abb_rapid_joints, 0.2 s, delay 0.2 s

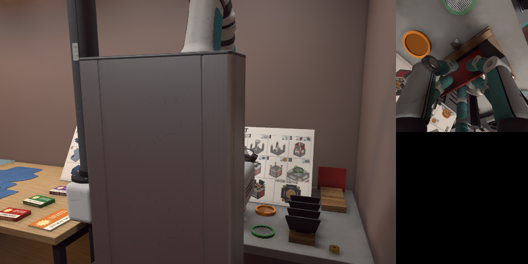R joints -1 12 142 -4 25 -84, 389 1 910, 2 -3 -100, 2 100 -3, 33, tips 0 -24 147, 23 -7 147, 14 20 146, -15 20 146, -23 -8 147. Torso joints 703. Base. Camera -557 -240 1262, 92 36 -17, 36 -93 -1
MoveAbsJ [-1.4,11.7,142.1,-4.2,25.1,-83.9], vmax, fine, tool0;
g_MoveTo 33.0;
Set_thumb [0.0,-24.3,146.9];
Set_index [23.3,-7.3,146.7];
Set_middle [14.5,20.0,146.4];
Set_ring [-14.7,19.6,146.4];
Set_little [-23.4,-7.8,146.8];
Set_torso [703.0];
Set_base [0.0,0.0,0.0];

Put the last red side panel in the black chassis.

MoveAbsJ [-0.8,2.8,141.5,-3.2,34.7,-85.2], vmax, fine, tool0;
g_MoveTo 33.9;
Set_thumb [0.0,-25.3,146.9];
Set_index [24.3,-8.3,146.7];
Set_middle [15.4,20.7,147.2];
Set_ring [-14.7,19.7,146.3];
Set_little [-24.4,-7.8,146.8];
